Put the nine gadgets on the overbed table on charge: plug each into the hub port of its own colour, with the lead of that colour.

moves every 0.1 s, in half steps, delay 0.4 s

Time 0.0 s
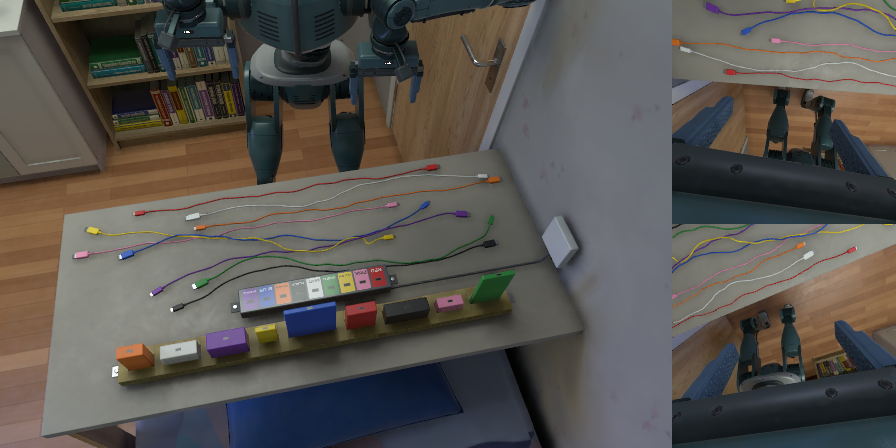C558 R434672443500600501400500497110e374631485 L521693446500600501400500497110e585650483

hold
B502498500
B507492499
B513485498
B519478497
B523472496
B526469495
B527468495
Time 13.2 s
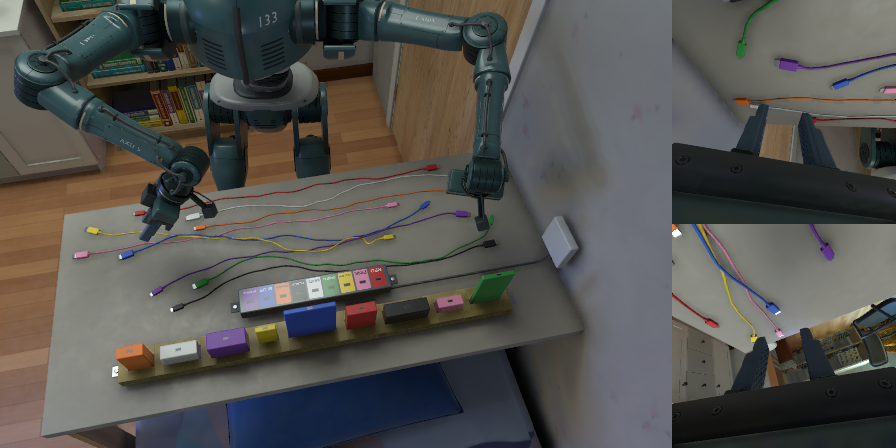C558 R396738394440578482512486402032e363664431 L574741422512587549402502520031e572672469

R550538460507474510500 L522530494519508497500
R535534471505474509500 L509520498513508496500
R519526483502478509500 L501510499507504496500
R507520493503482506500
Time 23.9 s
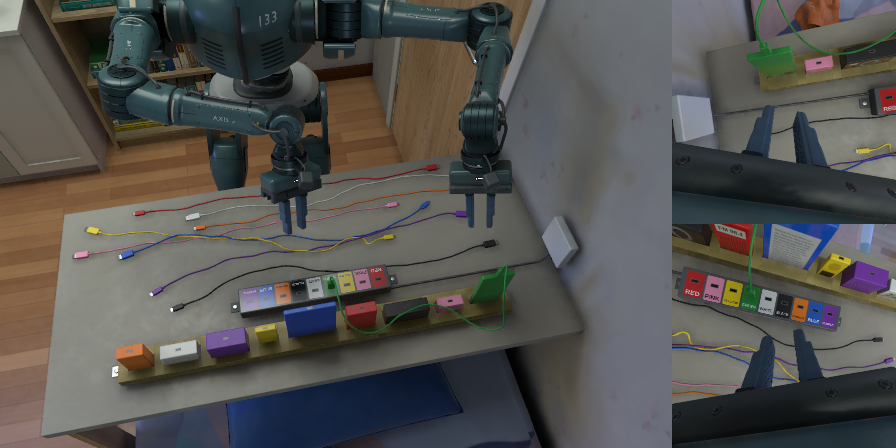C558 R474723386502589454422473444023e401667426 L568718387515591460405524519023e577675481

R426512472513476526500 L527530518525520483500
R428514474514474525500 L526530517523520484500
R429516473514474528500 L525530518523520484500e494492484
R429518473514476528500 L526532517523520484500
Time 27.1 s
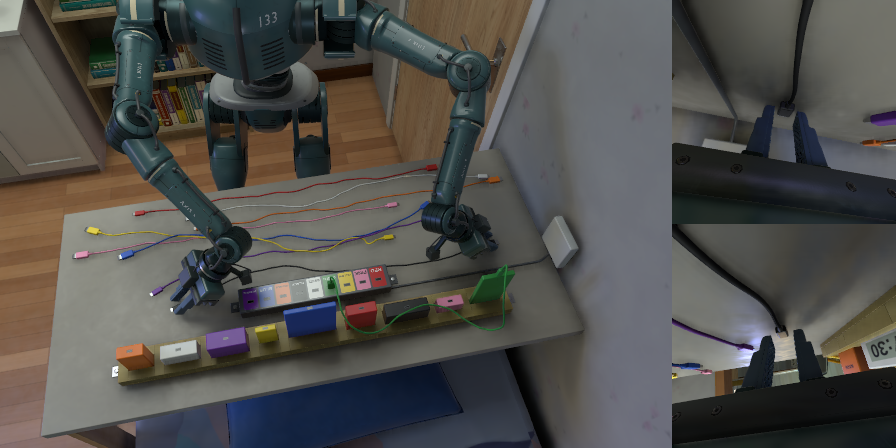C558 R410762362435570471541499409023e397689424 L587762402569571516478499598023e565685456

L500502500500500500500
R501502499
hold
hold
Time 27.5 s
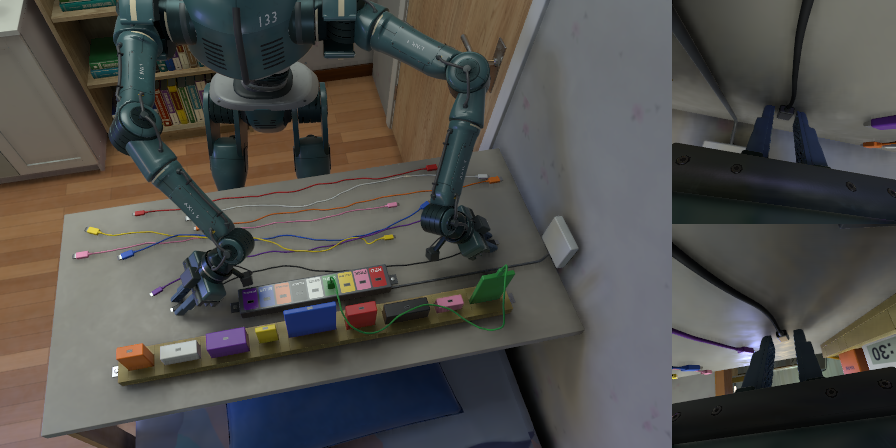C558 R410762362434569470541499409023e398690425 L587763402569570516479499598023e565685455

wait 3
R500496500 L497492500
R500488500 L494478500
R497474500496506493500 L489452497493494504500
R497462500494514484500 L482432495487488509500
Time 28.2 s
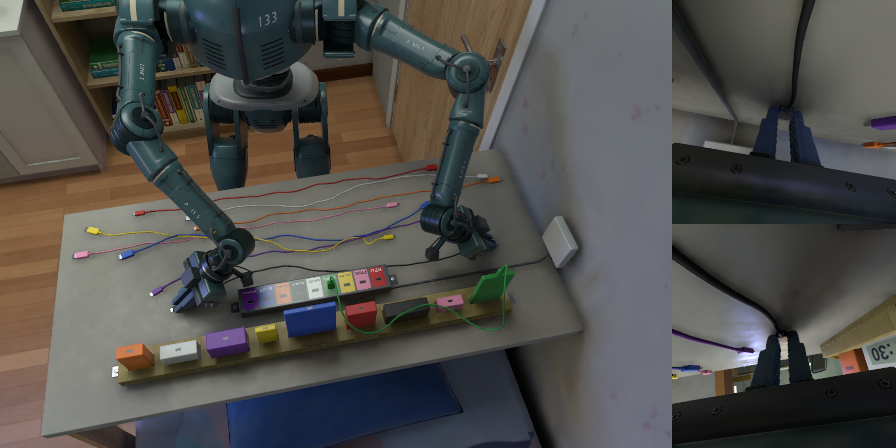C558 R410763362434568470541499409010e398690425 L587763402569570516479499598014e565685455

R497452500491520478500 L474416492481484512500
R497450500487522474500 L468408489478480515500e513466523
R497448500484522474500 L465406486477480516500e509464519
R496446498486524472500 L461408484475480517500e506468516
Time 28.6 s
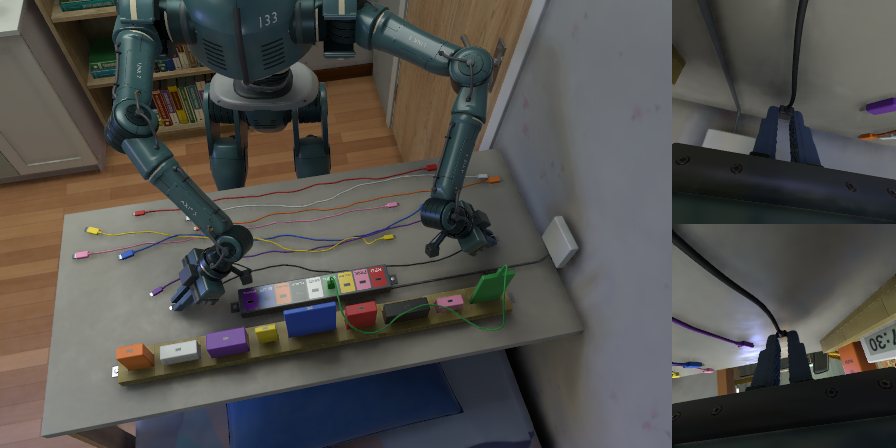C558 R410759362436570470538496408010e397688424 L586756401567572515476502597014e566683457

R497448500486524472500 L454412479475478517500
R497448500486524472500 L450416475477478516500
R497448500486524472500 L443420470477480516500
R494448500486524472500 L439426466477480516500
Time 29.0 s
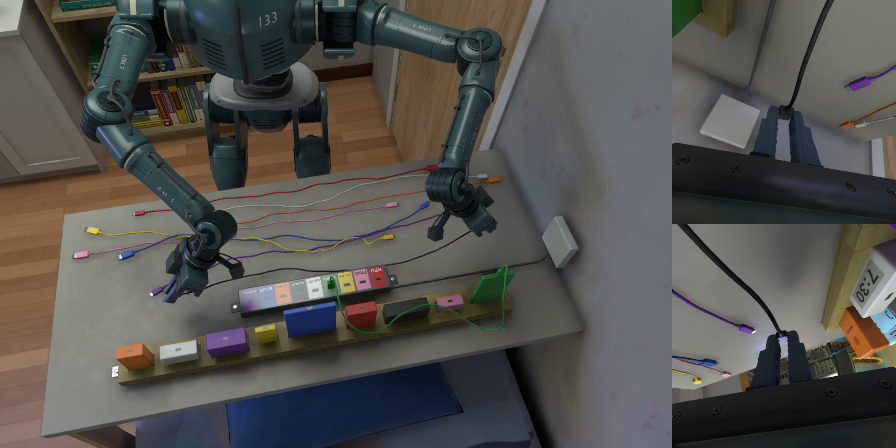C558 R409748362445579473520481404010e388680424 L578736399557582511462515591014e569676462

R494448500486522472500 L434432463477480516500
R496450501487522474500 L428440460475480517500e477474475
R497450500487524474500 L424448461475478517500e476474476
R497448500486524472500 L418454461475478517500e474478475
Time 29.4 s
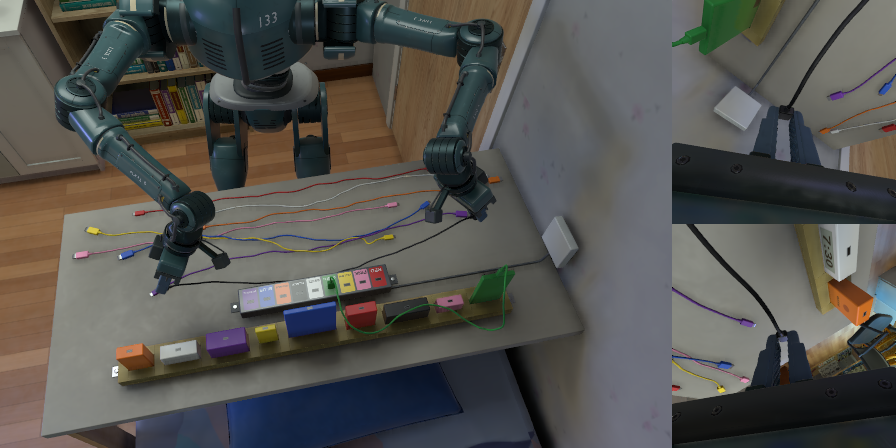C558 R409736362458587473497469405010e378673425 L567718393545589503446525580014e568671462

R494448500486524472500 L413462463477480516500e473482473
R493448498486524472500 L410468463475480514500
R494448500486524472500 L407476463474480516500
R497450503486522472500 L405484464475480517500
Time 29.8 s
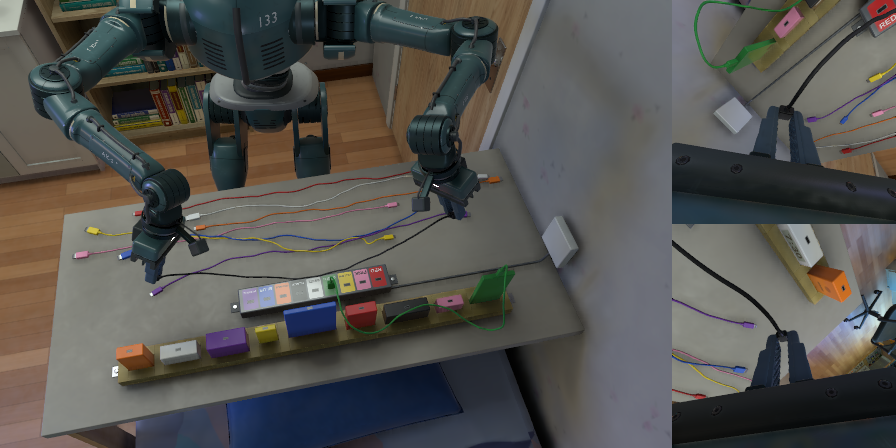C558 R408725362471591470473462411010e369668428 L551705384534594493430530565014e564665457

R501450501486522472500 L405490467475480517500
R507448502486524472500e475482517 L401496468475480517500e469492474
R514450504486524472500 L401504471475480517500
R518452505486522472500 L402512473475480517500
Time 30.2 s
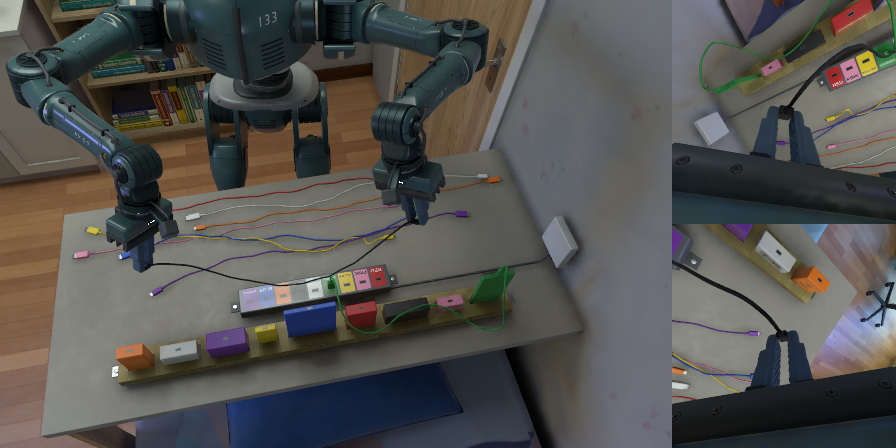C558 R407713362484592464450461422010e360664431 L531699376525595479418532547014e557662450

R521454505486522472500 L405528476475480517500
R525454504486524472500 L407540481475480517500
R527454506486524472500 L417554489475480517500e473518476
R529456506486524472500 L427568496475480517500
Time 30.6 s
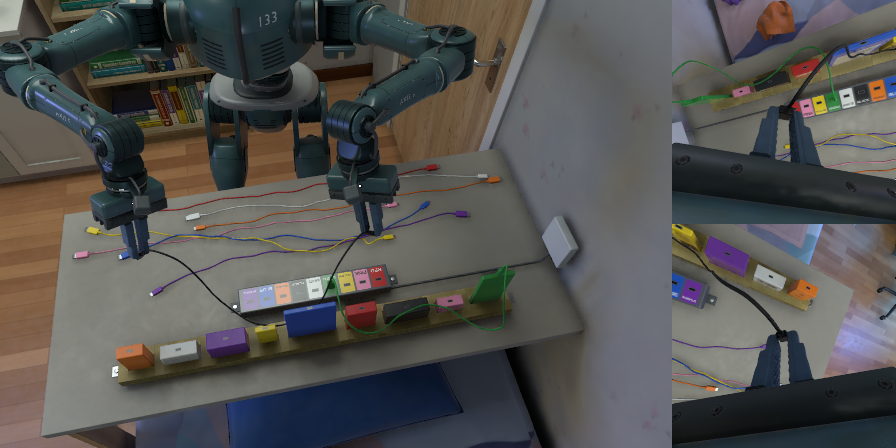C558 R409702363497590456430466437010e354661435 L510699370518592466408529528014e550661444

R531456504486522472500 L439582501475480517500
R532458506486522472500e500484506 L449590506475480517500
R532458506486524472500 L459594508475478517500
R534460507484524474500 L466596510477480516500
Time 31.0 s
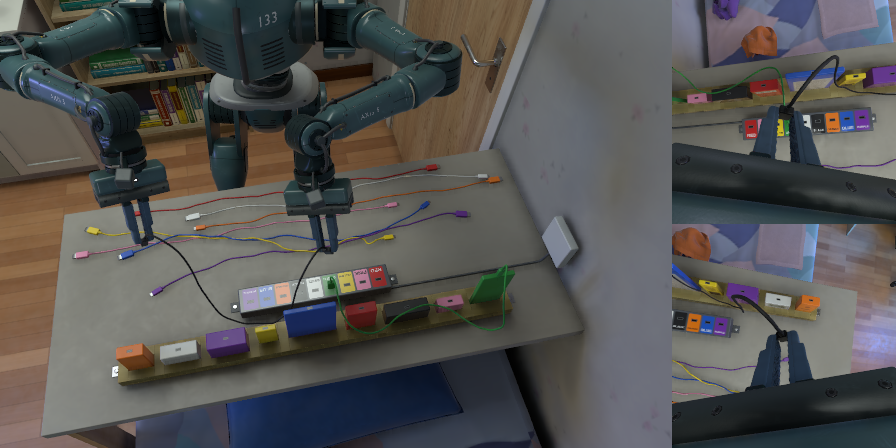C558 R414692364506584446414477454010e352660437 L491709366514586451402520509014e544665438

R534464507487520477500 L474592507480482513500e482556486
R531468504491514481500e506494500 L483584505484486512500e483548491
R525472504496508490500e514488498 L490570504490492507500
R520478504 L496556504
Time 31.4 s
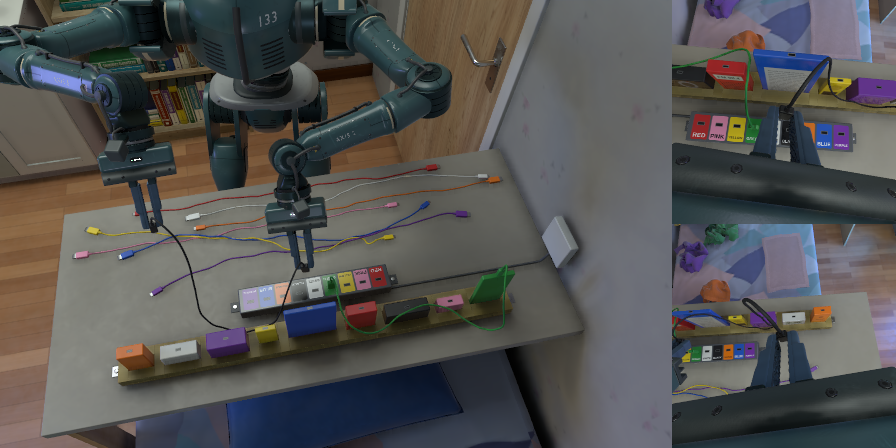C558 R421683365512576436404492472010e351657438 L480728368512578438401508490014e541674434

R514486504 L499536501
R507492502 L499522501
hold
L500502500
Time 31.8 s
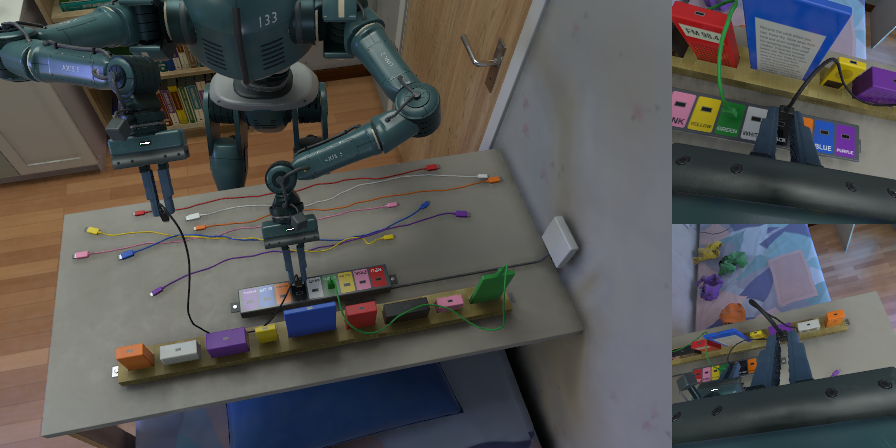C558 R427676366514571431402502482010e354655438 L477746369513572432402500481014e537685432

hold
hold
R500500500
L500500500
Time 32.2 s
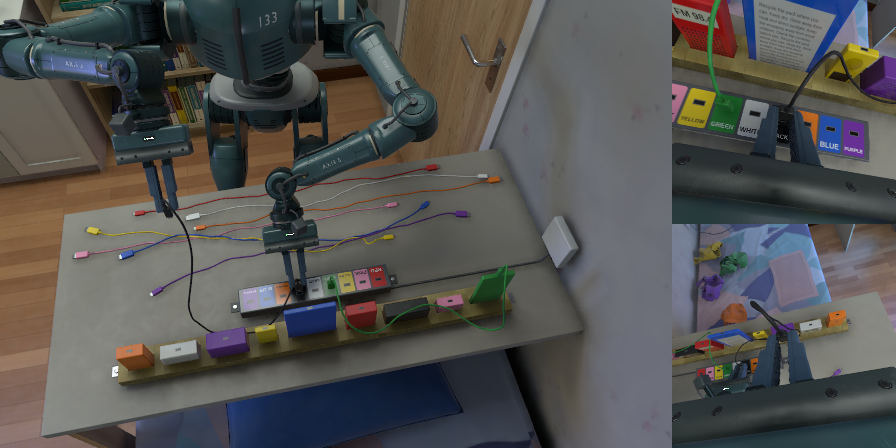C558 R429675367514571431402501481010e356653437 L476750369513572432402500482014e536689432

L500506500
L499512499
L499520499
L500526500501502501500
L501528501
L500530503504500502500
L500530503
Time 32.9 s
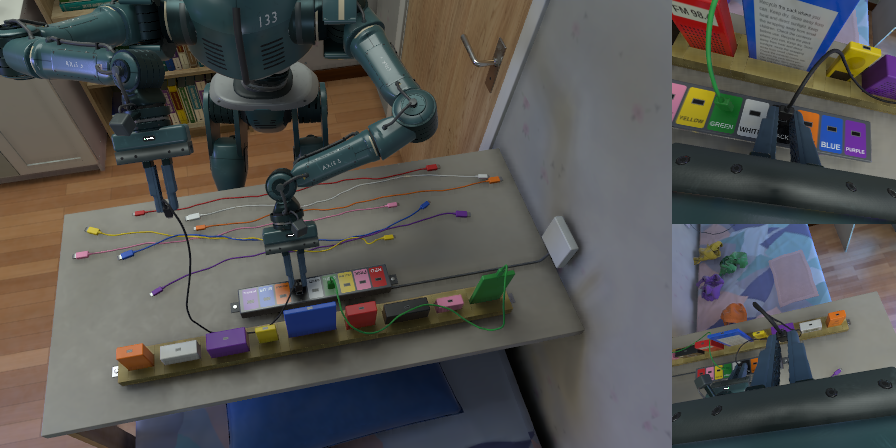C558 R429675367514571431402501481010e356653437 L476751369513572432402501481014e536689432

L500536506507500502500
R500504494500500500500 L500540506e497508500
L500544506511502503500
hold
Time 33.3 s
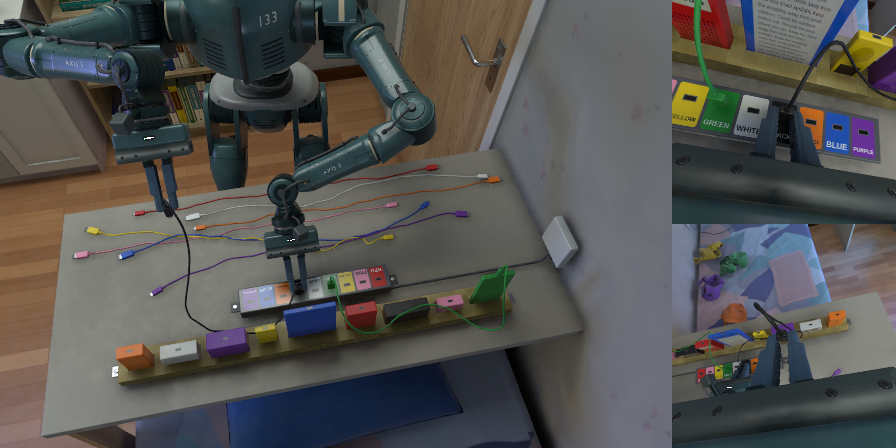C558 R429674367514571431402501481010e356653437 L476755369512572431402500482014e536692432

hold
L500522503
L500504503511500503510
L500500503508500503509
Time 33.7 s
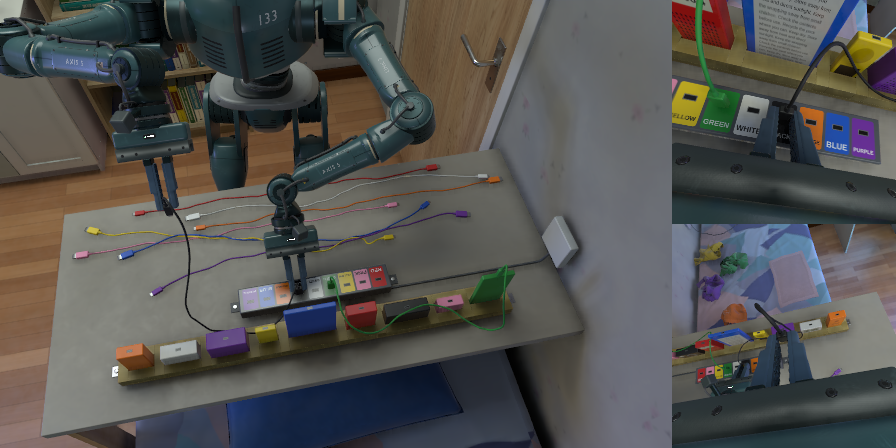C558 R429674368514571431402501481010e356653437 L476755369513571431402500482014e535692432

hold
hold
hold
hold
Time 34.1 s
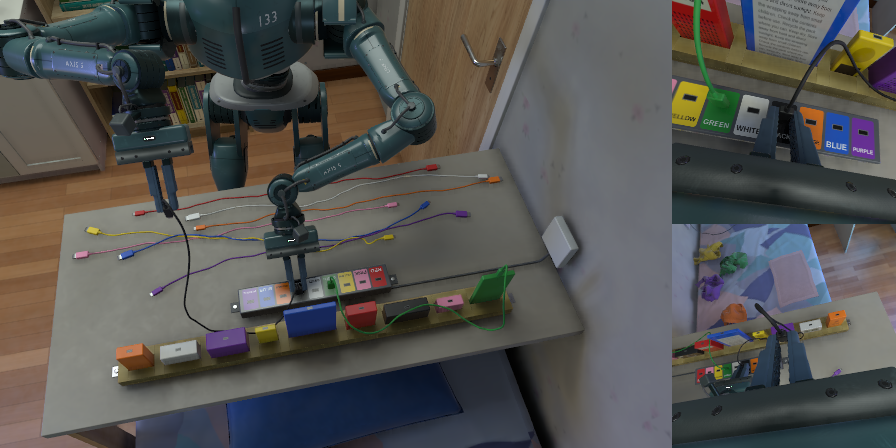C558 R429675367514571431402501481010e356653437 L476755369512573433402500482018e536691432

L500498500
R499502501 L498492510
R494506500 L496482522
R489510499 L495460539
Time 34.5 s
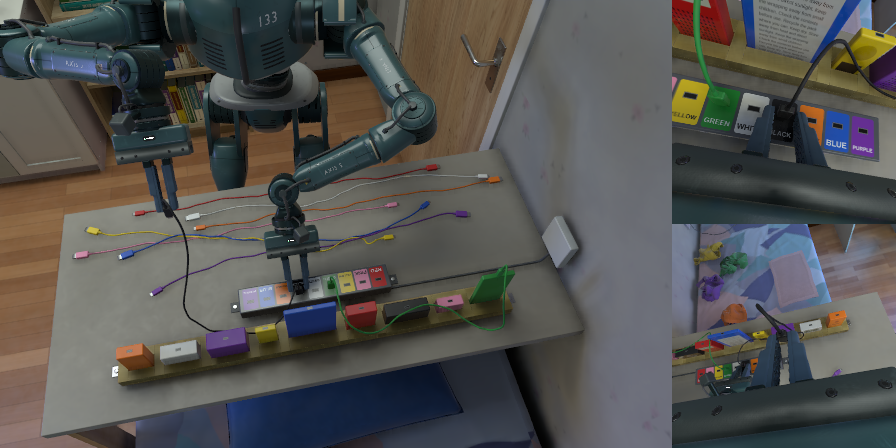C558 R429675367514571431402501481010e356653437 L476755369511574434402499482023e536691432

R484514501 L495438551e515462505
R483514502 L498424551
R483514502 L499420547
R483516502 L501418543
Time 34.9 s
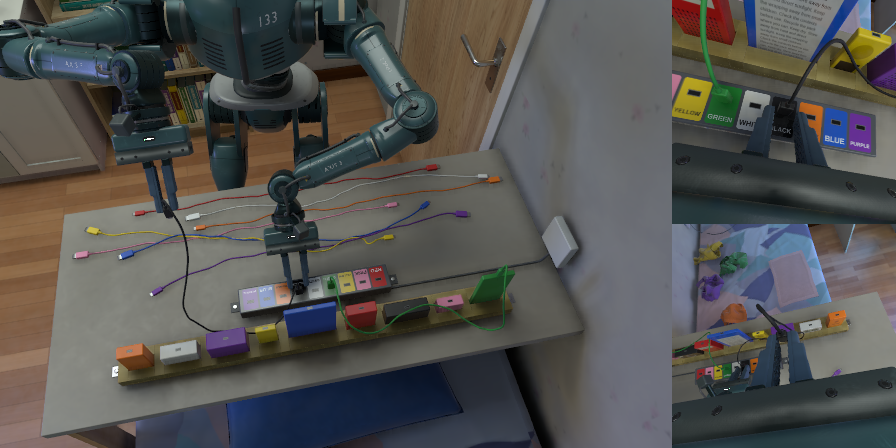C558 R428675367514571431402501481010e355653438 L476753371511574434402499482023e537690433

R483516502 L502418538e511456509
R484514501 L503424533e508456509
R487510501 L503434527e505462509
R493508501 L503452519
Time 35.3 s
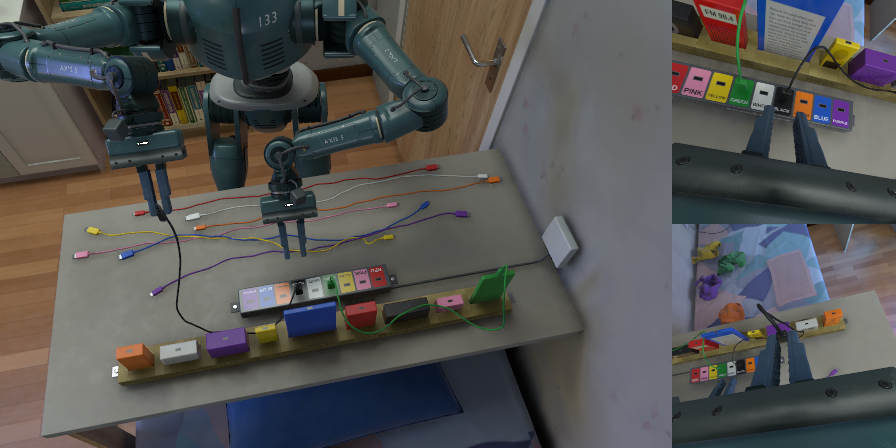C558 R425678367514571431402501481010e352655439 L475737382511574434402499482023e541682434

R494504500 L504470510
R497502500 L501488504
hold
hold
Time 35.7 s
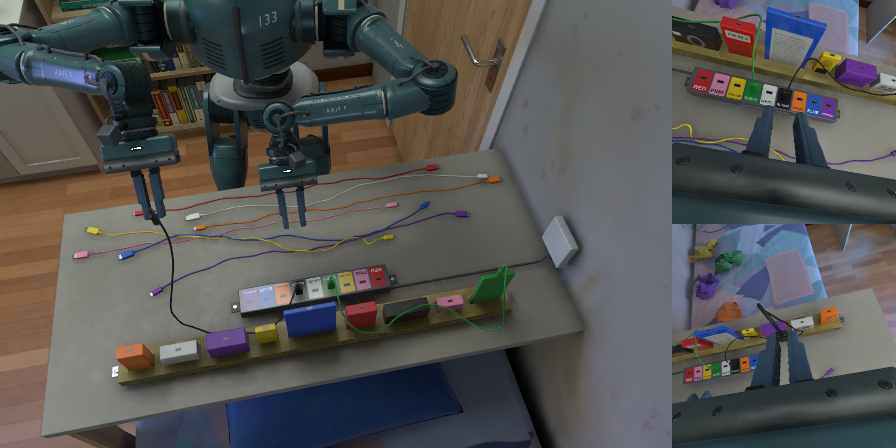C558 R421681367514571431402501481010e349657440 L476721389511574434402499482023e543673436

hold
B500499506
B499498517
R500500500 B499496530
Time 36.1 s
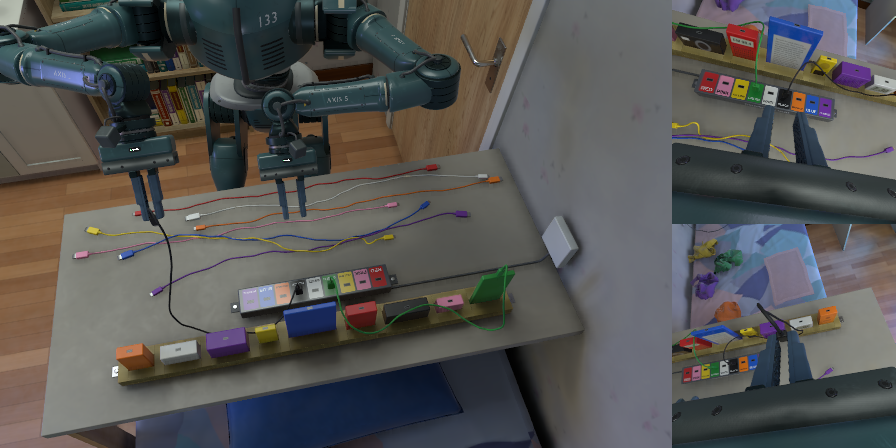C558 R421682367514571431402501481010e348658440 L476717390511574434402499482023e544671437

B499495542
B500493552
B499492560
B499491567
B499490573
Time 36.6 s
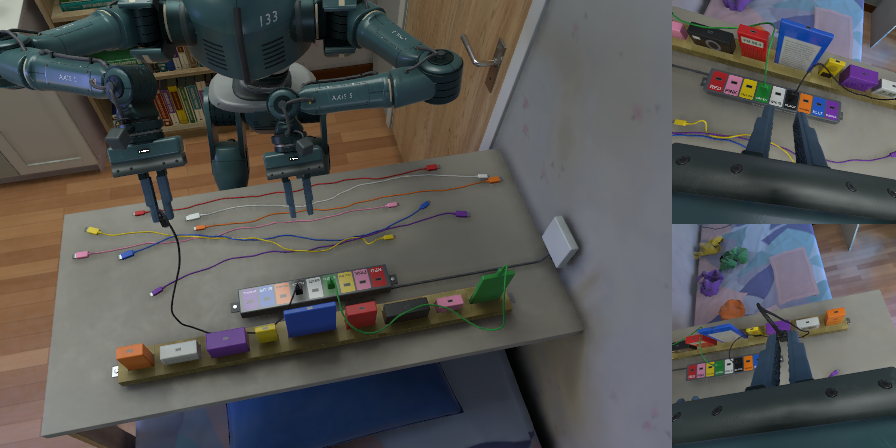C558 R427682366517571432403501477010e351658436 L481717392515574435403499477023e547671442

B499490576
B499490576
B499490575
B499490573
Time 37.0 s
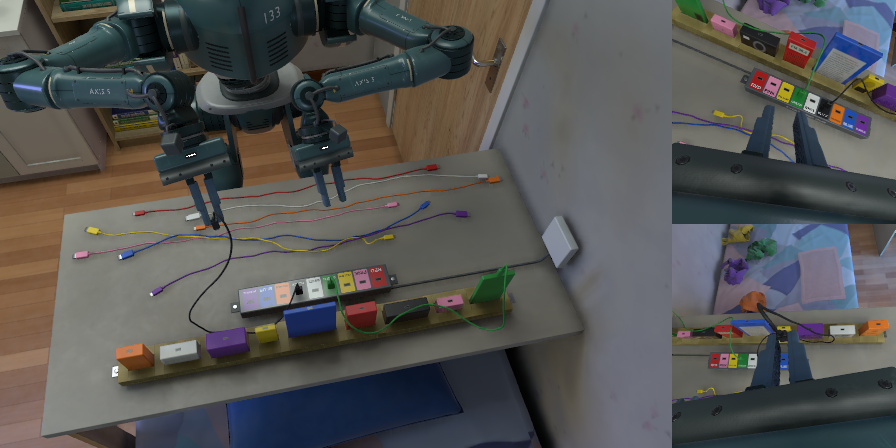C558 R450682366529571436408501460010e363658420 L499717401526574438408499461023e555671461

B499491568
B499492560
B500493551
B500494541
